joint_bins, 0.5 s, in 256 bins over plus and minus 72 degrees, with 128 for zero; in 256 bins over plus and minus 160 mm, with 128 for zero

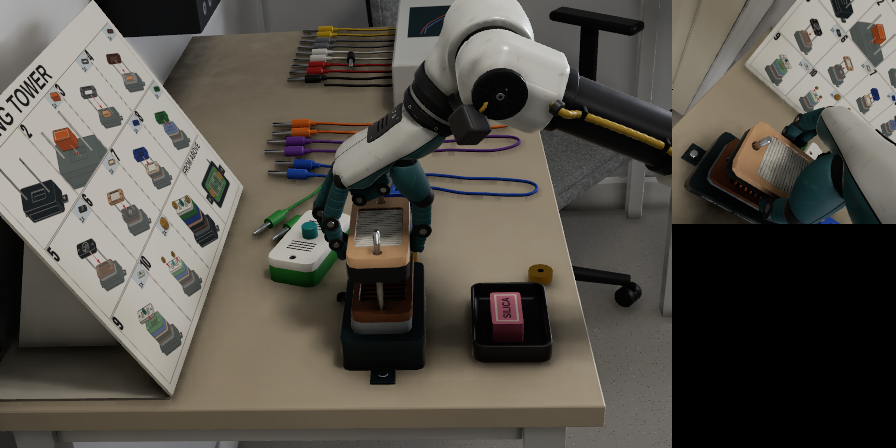R joints 27 5 90 -3 -81 4, 572 -287 957, -2 -8 -100, 99 -11 -1, 53, tips 16 13 124, 24 81 125, 6 81 125, -10 43 56, -22 42 51. Torso joints 424. Base. Camera 599 524 1441, 1 -87 -50, -100 3 -8

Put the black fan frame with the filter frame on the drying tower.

125 128 123 128 137 129 100 128 128 128 128 128 128 128 128 128 128 128 128 128 128 128 128 128 128 128
